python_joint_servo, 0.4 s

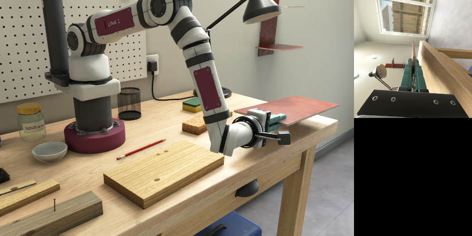R joints 81 68 88 60 100 83, 309 -401 105, 99 9 -10, -10 -1 -99, 5. Camera -373 -789 381, 62 71 -34, 76 -66 0
arm.servo_j([1.412, 1.187, 1.544, 1.055, 1.744, 1.450])
arm.gripper.move(0.005)

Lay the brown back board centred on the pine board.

arm.servo_j([1.647, 1.150, 1.649, 0.789, 1.861, 1.325])
arm.gripper.move(0.000)
